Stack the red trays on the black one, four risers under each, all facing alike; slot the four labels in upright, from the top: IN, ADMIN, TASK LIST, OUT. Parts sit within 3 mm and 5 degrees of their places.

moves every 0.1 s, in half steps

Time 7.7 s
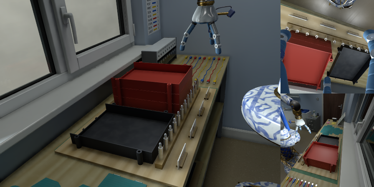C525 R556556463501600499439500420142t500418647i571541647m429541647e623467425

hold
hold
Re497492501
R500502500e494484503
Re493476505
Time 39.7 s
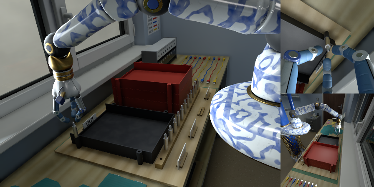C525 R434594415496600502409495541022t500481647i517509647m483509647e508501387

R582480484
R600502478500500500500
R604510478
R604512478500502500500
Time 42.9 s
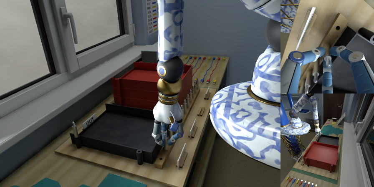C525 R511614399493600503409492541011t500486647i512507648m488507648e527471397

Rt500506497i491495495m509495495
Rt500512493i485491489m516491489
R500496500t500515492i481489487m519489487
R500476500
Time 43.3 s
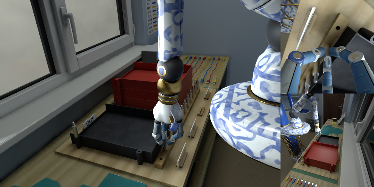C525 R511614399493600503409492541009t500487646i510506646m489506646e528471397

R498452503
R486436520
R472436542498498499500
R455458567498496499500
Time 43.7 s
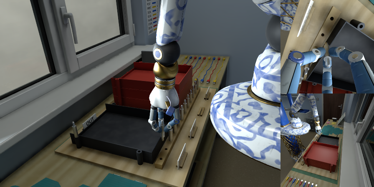C525 R509604402492600503409492541008t500487646i510506646m490506646e536462389

R443482585500494500500
R438492594501494498500
R438494594503494499500
R438494594502494501500
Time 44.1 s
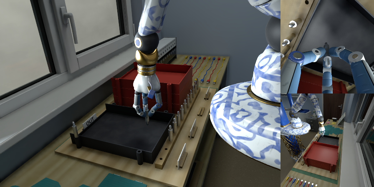C525 R495599422493600502407493537008t500487646i510506646m490506646e532466396

R436494593500494500500
R436494593500494500500e469540535
R439494592502494501500
R439492592502494501500
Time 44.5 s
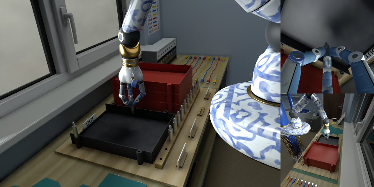C525 R483598440494600501406494533008t500487646i510506646m490506646e525475404

R438492594502494501500
R437494591501494503500
R435494590501494503500
R439496587500494500500
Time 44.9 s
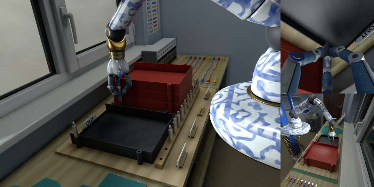C525 R468597462494600500404494528008t500487646i510506646m490506646e520488415

R444502579500494500500
R462518552
R481532526
R491524508
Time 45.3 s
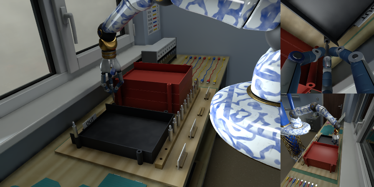C525 R460600474494600500404495526008t500487646i510506646m490506646e517502424

hold
hold
hold
hold
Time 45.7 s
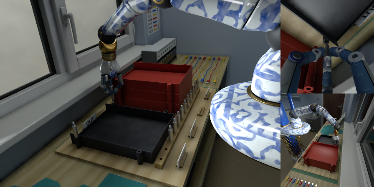C525 R459601475493600500404494526008t500487646i510506646m490506646e517503425

hold
R501502498
R501508498503500499500
R498510499
R498510499
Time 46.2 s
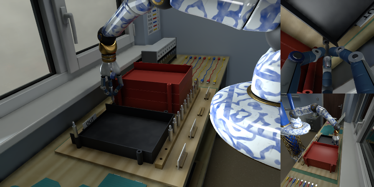C525 R459603474494600501404494526008t500487646i510506646m490506646e516504424

R500508500
R500508500
R500508500
R500510500
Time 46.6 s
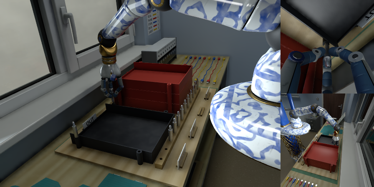C525 R459605474494600501404494526008t500487646i510506646m490506646e516505424

R500510500
R500508500
R500508500
R500508500
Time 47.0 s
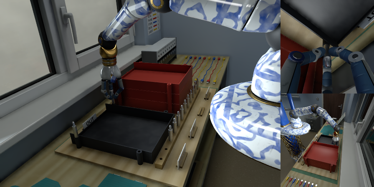C525 R459607474494600501404494526008t500487646i510506646m490506646e516506425

R500506500
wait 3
Rt500507496i491494495m509494495
Rt500501500i499500500m501500500
Rt500499500i501500500m499500500
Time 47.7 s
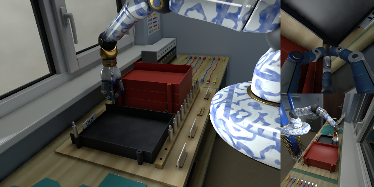C525 R459608474494600501404494526010t500487646i511506647m489506647e515506425

Rt500499500i501501500m499501500
Rt500498499i501501499m499501499
Rt500498499i502501499m498501499
Rt500497500
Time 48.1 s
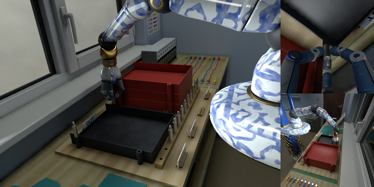C525 R459608474494600501404494526014t500484646i513507646m487507646e515506425

Rt500498500i502501500m498501500
R500486500t500498500i503502500m497502500
R500464500t500498500
R505438496498500499500
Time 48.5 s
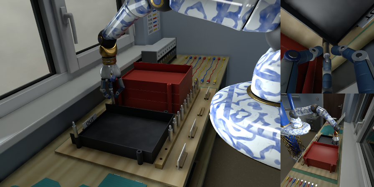C525 R459606475494600501404494526019t500482646i515508646m485508646e516504424

R510418490i501501501m499501501
R527430472500502500500e516428463
R553466443500504500500
R568496424500506500500
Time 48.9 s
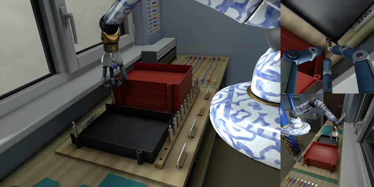C525 R465591468493600501404493527023t500481646i517510647m483510647e520489417

R573510420500506500500
R574514418498506499500
R572512417498506499500
R572512417498506499500
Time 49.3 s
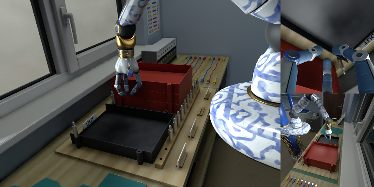C525 R479593452493600502405493531023t500481646i517510647m483510647e527474407

R572512417498508499500
R573512420500508500500
R571512419500506500500
R572514417499506497500
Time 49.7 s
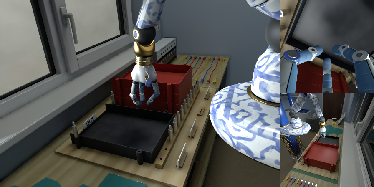C525 R497596432492600503407491536023t500481646i517510647m483510647e535465400

R572514417499506497500
R570514420498506499500
R568514424498506499500
R555520439498504499500
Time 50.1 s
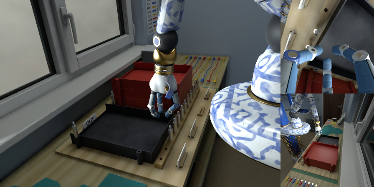C525 R512599415493600503409492540023t500481646i517510647m483510647e540460396

R532530463
R513528485
R503514495
hold
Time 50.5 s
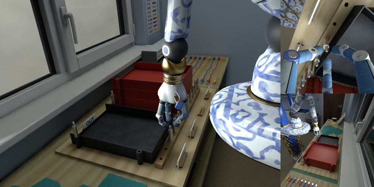C525 R517604410493600503409492541023t500481646i517510647m483510647e538462399

hold
hold
hold
R499522502502502501500
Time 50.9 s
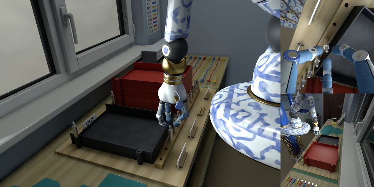C525 R516604410493600503409492541023t500481646i517510647m483510647e538462399

R499542502
R499548502
R500540500
R500522500
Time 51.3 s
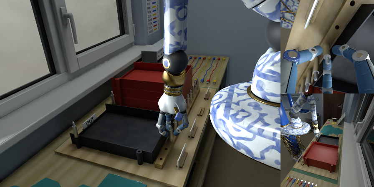C525 R516614410493600503409492542023t500481646i517510647m483510647e532470407

R500508500
hold
Rt500502501i497498500m503498500
Rt500504501i495497500m505497500
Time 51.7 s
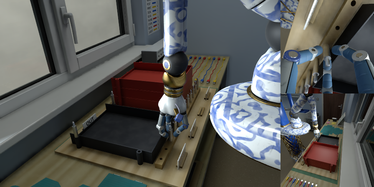C525 R516614410493600503410492542020t500482647i515509647m484509647e531471409

Rt500505500
Rt500506500i495497500m505497500
Rt500506500i495497500m505497500
Rt500501499i498499499m502499499
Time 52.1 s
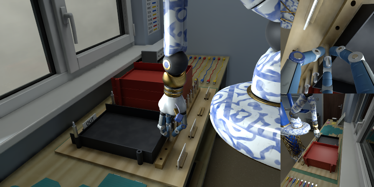C525 R516614410492600503410492542011t500486648i512507648m488507648e531471409

Rt500506497i492495495m509495495
Rt500511493i485491490m515491490
R500496500t500516492i481489487m519489487
R502480501
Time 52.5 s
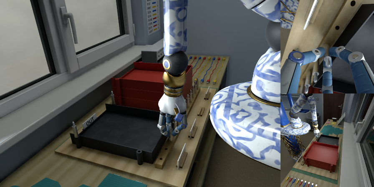C525 R516613410493600503409492542008t500487646i510506646m490506646e531471408

R500460500t500514492
R491440495
R478430483498500499500
R454446463
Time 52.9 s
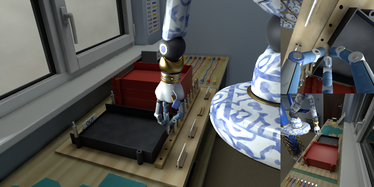C525 R514602408493600503409492542008t500487646i510506646m490506646e539462396

R433470448e494500398
R421482441e481514407
R422486440e484518422
R429490444501500498500
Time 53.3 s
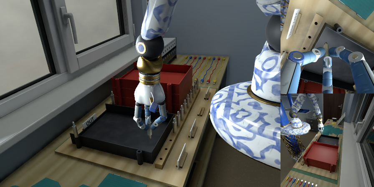C525 R497597395494600503409493542008t500487646i510506646m490506646e537463376

R436500450
R457516466
R480526486
R494520499497500501500
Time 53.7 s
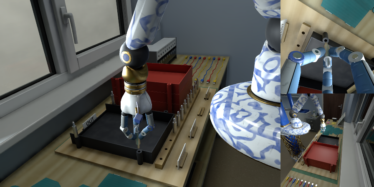C525 R489601389495600503410494542008t500487646i510506646m490506646e532468369

hold
hold
hold
hold
Rm517488488
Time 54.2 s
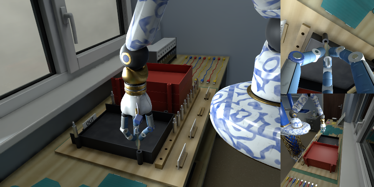C525 R489601389495600502409494542008t500487646i510506646m490506646e531469370

R501504498502500501500
R501508498
R503510499503500499500
R502510501
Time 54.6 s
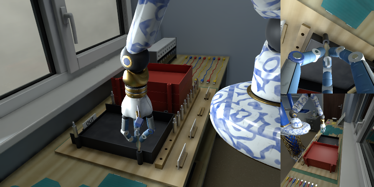C525 R490603389495600504409494542008t500487646i510506646m490506646e530470369

R500510500
R500508500
R500508500
R500508500
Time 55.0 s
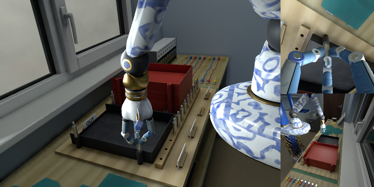C525 R490605389495600504409494542008t500487646i510506646m490506646e529471369

R500510500
R500510500
R500510500
R500508500
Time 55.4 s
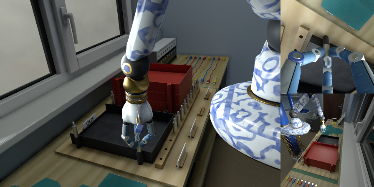C525 R490607389495600504409494542008t500487646i510506646m490506646e528472370

hold
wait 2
Rt500507497i491494495m509494495
Rt500501500i499500500m501500500
Rt500499500i501501500m499500500
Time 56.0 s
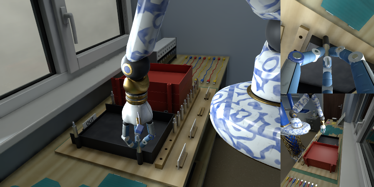C525 R490608389495600504409494542009t500487646i510506646m489506646e527473370

Rt500499500i501501500m499501500
Rt500498499i501501499m499501499
Rt500497499i502501499m498501499
hold
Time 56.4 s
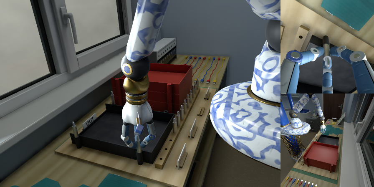C525 R490607389495600504409494542014t500484646i512507646m487507646e527473370

Rt500499500i502501500m497501500
R502488501t500498501i503502501m497502501
R502468501i503502501
R503442502m498501500
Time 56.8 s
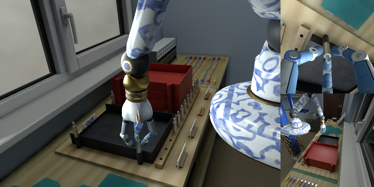C525 R490604389494600504409494542020t500482647i515509646m484509647e529471370

R506420506
R522432522500500500500
R549470548
R566504567500500500500
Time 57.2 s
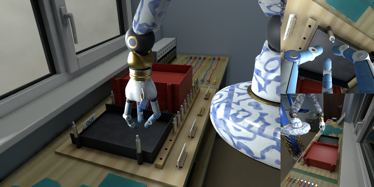C525 R495592394494600503409493542022t500481647i516510647m483509646e539462372

R572518573
R573522574500500500500
R572522573
R571524570500500500500
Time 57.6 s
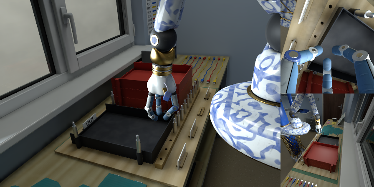C525 R510596410493600503409492542022t500481647i516510647m483509646e541459388

R568524566
R553528553500500500500
R531534531
R513530514
